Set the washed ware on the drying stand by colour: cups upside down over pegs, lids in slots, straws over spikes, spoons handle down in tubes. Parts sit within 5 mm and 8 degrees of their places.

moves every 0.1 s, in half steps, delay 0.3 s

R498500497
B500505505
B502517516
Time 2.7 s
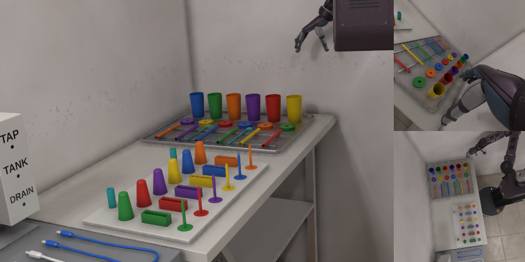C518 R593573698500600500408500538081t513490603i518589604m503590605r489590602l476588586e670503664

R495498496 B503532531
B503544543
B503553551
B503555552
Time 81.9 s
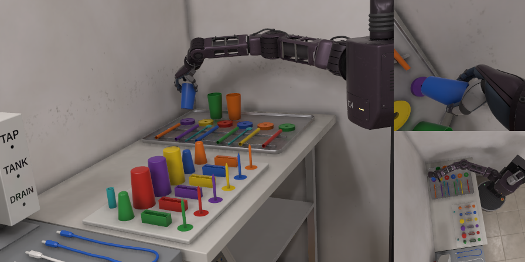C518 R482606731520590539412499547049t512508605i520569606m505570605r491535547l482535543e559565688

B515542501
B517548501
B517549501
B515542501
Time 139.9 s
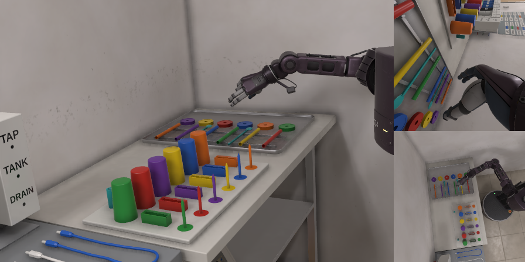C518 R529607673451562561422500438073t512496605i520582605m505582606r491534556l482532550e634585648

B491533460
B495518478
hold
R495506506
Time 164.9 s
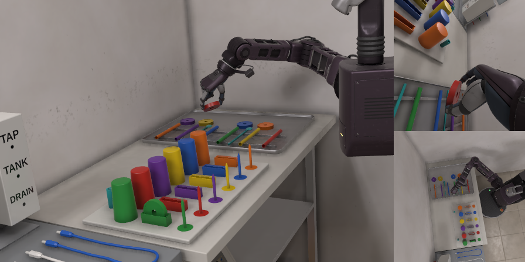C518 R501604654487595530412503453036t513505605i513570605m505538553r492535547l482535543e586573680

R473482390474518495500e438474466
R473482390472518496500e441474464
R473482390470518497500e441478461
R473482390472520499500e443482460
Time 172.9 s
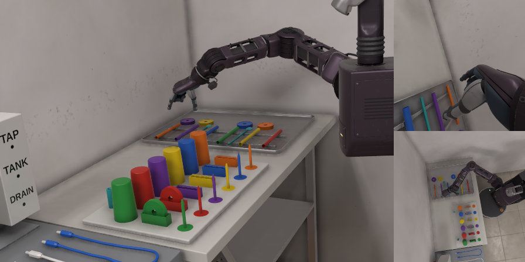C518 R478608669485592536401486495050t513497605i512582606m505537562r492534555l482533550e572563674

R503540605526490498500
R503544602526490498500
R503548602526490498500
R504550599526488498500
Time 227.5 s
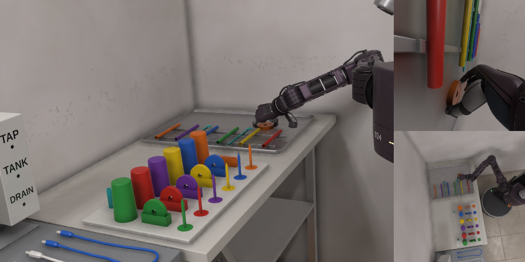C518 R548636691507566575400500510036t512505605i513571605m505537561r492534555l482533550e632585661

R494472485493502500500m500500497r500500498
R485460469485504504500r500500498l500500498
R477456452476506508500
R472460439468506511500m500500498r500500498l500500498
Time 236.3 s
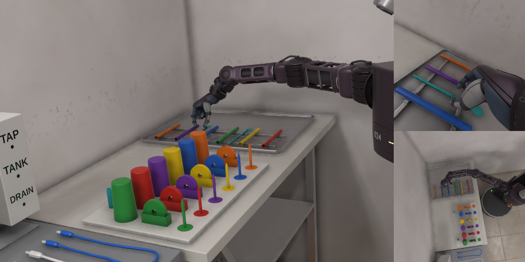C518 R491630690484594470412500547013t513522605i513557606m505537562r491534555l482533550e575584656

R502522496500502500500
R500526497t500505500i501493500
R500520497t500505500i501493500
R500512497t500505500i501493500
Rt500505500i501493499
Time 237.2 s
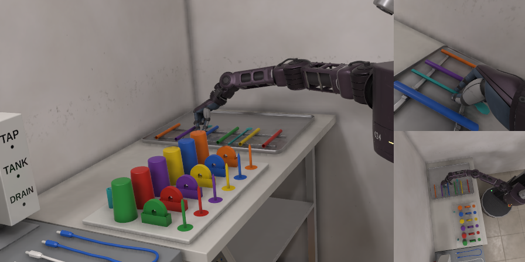C518 R491635690484594470412500547000t513530605i514546606m505537562r491534555l482533550e574586656

Rt501508497i501491497r500500497l500500498
R503498498t501508498i501492498m500500497l500500498
hold
Rm500500497r500500498l500500498
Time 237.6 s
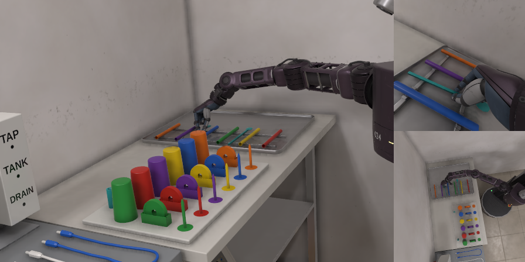C518 R491635690484594470412500547000t512530604i514544606m505537560r492534554l482533549e574586656

hold
R501496494502500499500
R500482490506496501500
R497464482510492503500
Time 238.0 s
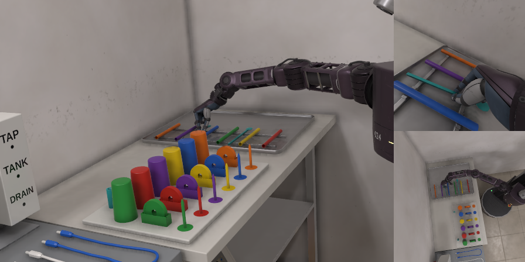C518 R491635690484594470412500547000t512529605i514543606m505537557r492534551l482533546e574586656

R495456469518486504500
R492454456525482507500t502509497i501494498r500501499l500501499
R492456449530478510500
R491456447531476512500
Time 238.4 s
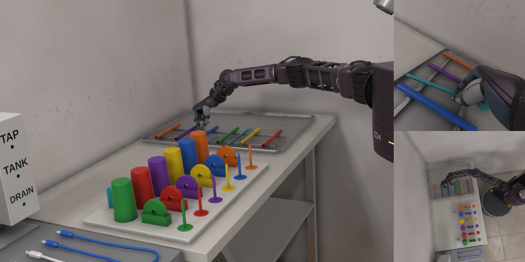C518 R490631688484595474410497544000t512529605i514543605m506537556r492534551l482533546e576585657

R489458446533476511500
R489462446532476509500
R488464444532476509500
R488466444532476509500
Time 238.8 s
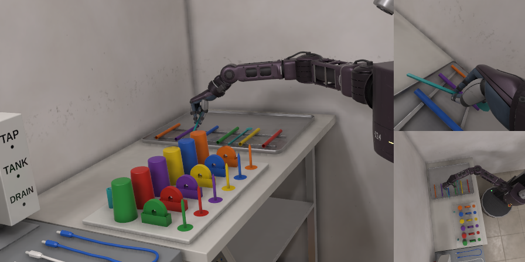C518 R488623679480598491406483528000t513529605i514543605m506537556r492535550l482534545e583583660

R489468441533476511500
R489468441533476511500
R489470441533476511500
R489472441532476509500
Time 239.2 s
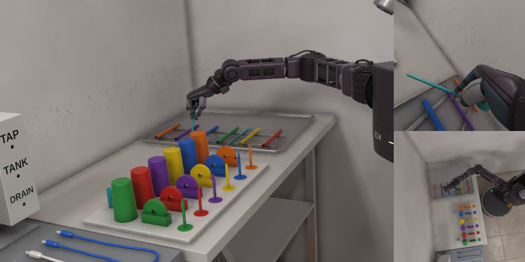C518 R486616669474596509404473507000t513529605i514543605m506537556r492535550l482534545e586582661

R489474441532476509500
R488474440532474509500
R488474440532474509500
R488474440533476511500
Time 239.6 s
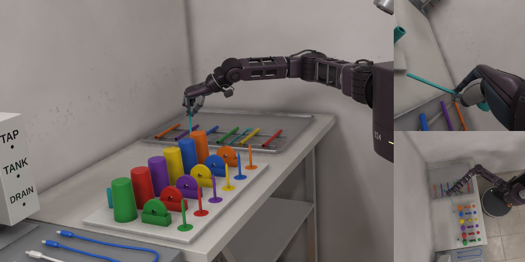C518 R483610658464590525407467485000t513529605i514543605m506537556r492535550l482534545e587582661

R489474441533476511500
R489474441532476509500
R489474441532476509500
R489476441533476511500
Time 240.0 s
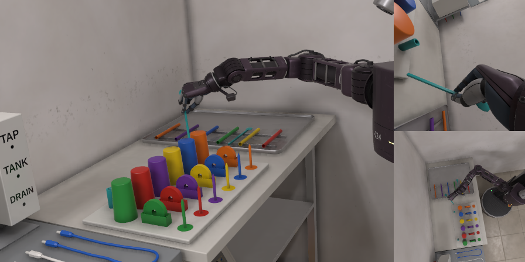C518 R480604646452579539415467460000t513529605i514543605m506537556r492535550l482534545e584582660

R489480441533476511500
R488482440533476511500
R488482440532476509500
R488484440532476509500
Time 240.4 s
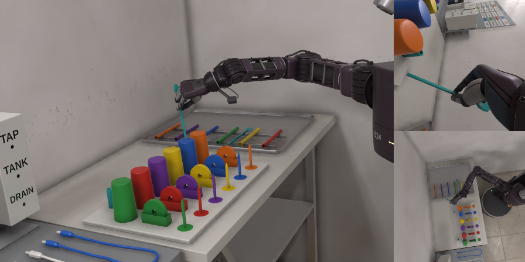C518 R477599635440565546425473439000t513529605i514543605m506537556r492535550l482534545e580582659

R488486440533476511500
R488490440533476511500
R489492441532476509500
R491494447529478509500
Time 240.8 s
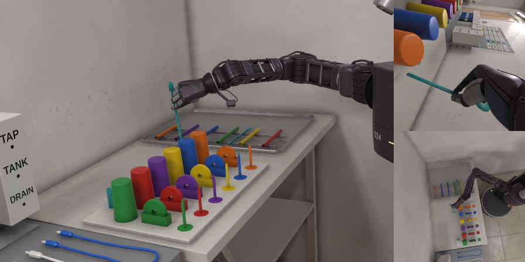C518 R474595623428550548438484423000t513529605i514543605m506537556r492535550l482534545e575582657

R492496459522484506500
R496498471515488504500
R498498484507494502500
R500498493
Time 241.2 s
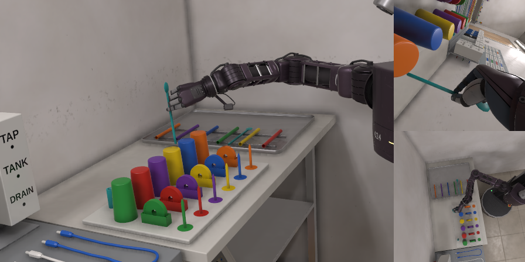C518 R472594614419538546449496414000t513529605i514543605m506537556r492535550l482534545e571582655

hold
R502500499500500500500
hold
hold
hold
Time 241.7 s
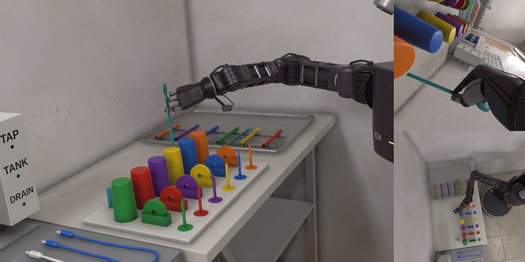C518 R471594611417534544453499412000t513529605i514543605m506537556r492535550l482534545e569582654

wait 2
R502498499497500502500
R502498499494500502500
R502498499492500503500
R502500499492500503500
R502500499492500506500
R502500499494500505500
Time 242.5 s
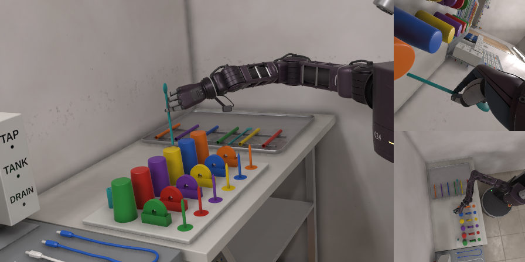C518 R471594611417535543453496412000t513529605i514543605m506537556r492535550l482534545e570582654

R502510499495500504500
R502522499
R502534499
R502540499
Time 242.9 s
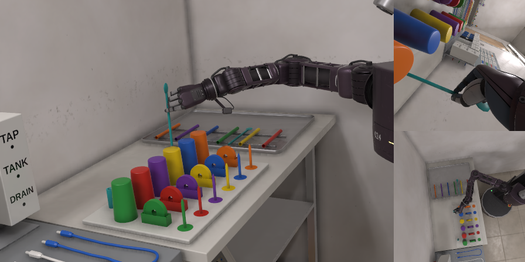C518 R471595611416535542453490412000t513529605i514543605m506537556r492535550l482534545e571583654

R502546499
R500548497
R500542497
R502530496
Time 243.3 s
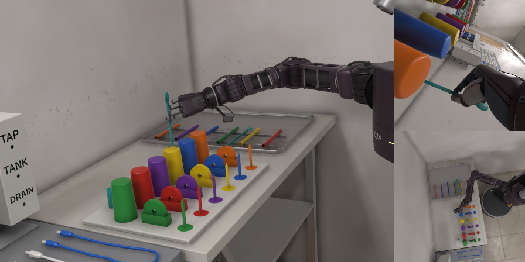C518 R471601611416534541453490412000t513529605i514543605m506537556r492535550l482534545e571585655

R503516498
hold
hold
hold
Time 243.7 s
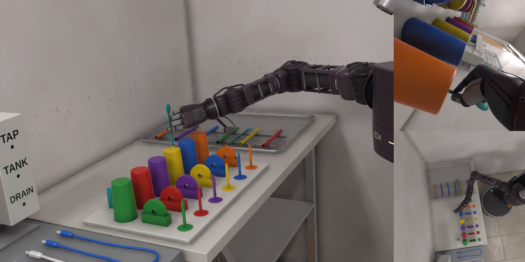C518 R471609611416534541453490412000t513529605i514543605m506537556r492535550l482534545e571587654

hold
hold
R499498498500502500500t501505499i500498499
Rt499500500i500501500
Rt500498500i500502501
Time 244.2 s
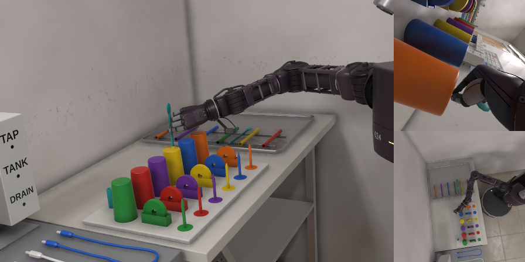C518 R471609611416534541453490412000t513529605i514543605m506537556r492535550l482534545e571587654

R505498496t500496500i499505501
R521494492499500498500t501491499i498516501m500500502r500500501l500500501
R536486491495502496500t500490499i498516499m500500504r500500502l501499502
R538478501487506492500t500496500i499510499m500500505l501499503
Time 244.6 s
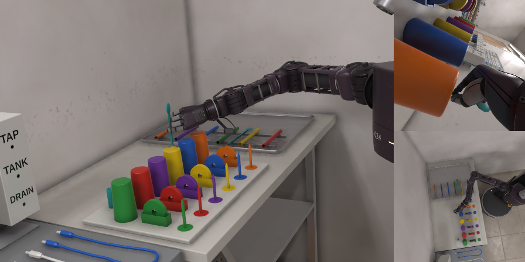C518 R471609611416535542452490413001t512527605i514544606m506537556r492535550l482534545e571588654

R534474519479512488500t500501500i500503499m500500502r500500502
R529476533474516485500m500500502l500499502
R526480538472518483500r500500502
R524482542472518483500t500501500m500500502l500500502
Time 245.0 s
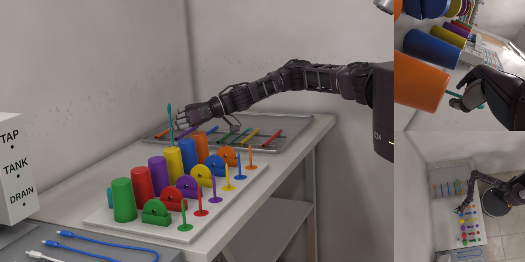C518 R477606611419540542449486415016t512519604i512558605m506537560r492534552l482533547e575585657

R522484543471518484500r500500502
R521488542474516485500
R519494539478514487500
R514498529483512490500
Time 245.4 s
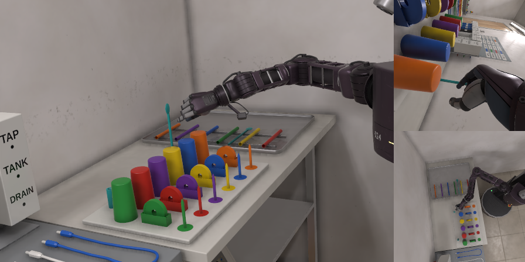C518 R483603619429557542438477425013t513521604i513558605m506536562r492534554l482533549e581583659

R510500517487508492500
R506500508
R503498500497502500500
hold
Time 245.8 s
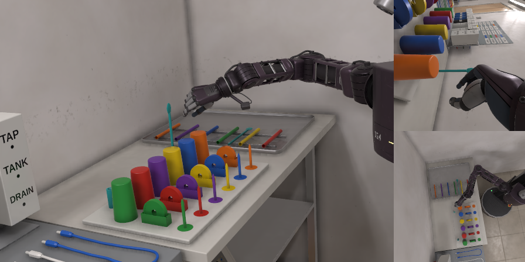C518 R486603626438568539429473435013t513521604i513558605m506536562r492534555l482533550e586582661

R500500497
hold
B503503495
B513510482
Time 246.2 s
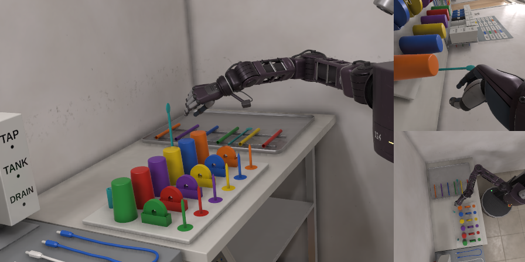C518 R487603627439570538428472437013t513521604i513558605m506536562r492534555l482533550e586582661

R499498496 B526520466
B535526455
B536528453
B531524458
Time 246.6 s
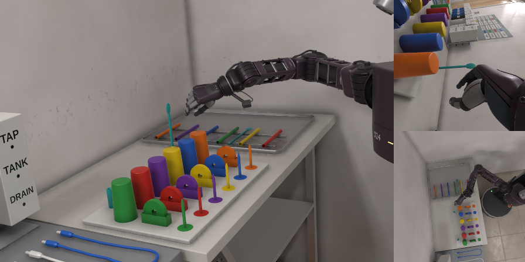C518 R487603630441570540426471440013t513521604i513558605m506536562r492534555l482533550e587582658

B521516472
B509508487
B508510486
R506496498500500500500 B517519472
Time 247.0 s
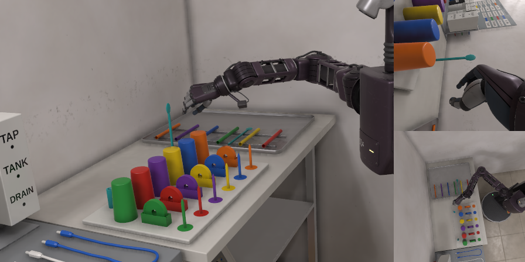C518 R485603633447570548418472450013t513521604i513558605m506536562r492534555l482533550e590582650

B527530457
R490500487 B531535451
B529532455
B520522469
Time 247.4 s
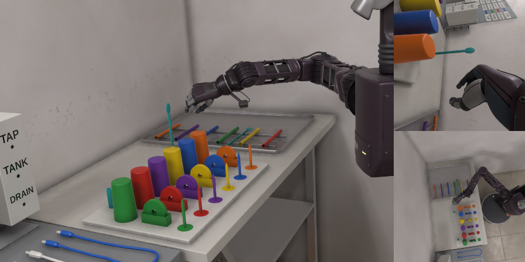C518 R488603637449570550416471454013t513521604i513558605m506536562r492534555l482533550e591582647

B509509486
R506500505
hold
hold
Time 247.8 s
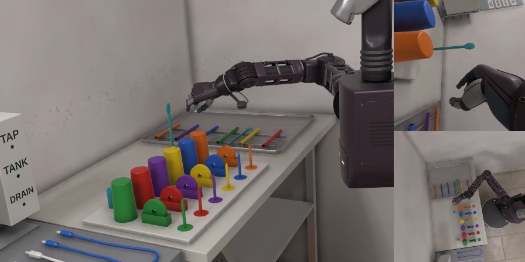C518 R488603638456570556411472465013t513521604i513558605m506536562r492534555l482533550e594582637

hold
hold
hold
hold
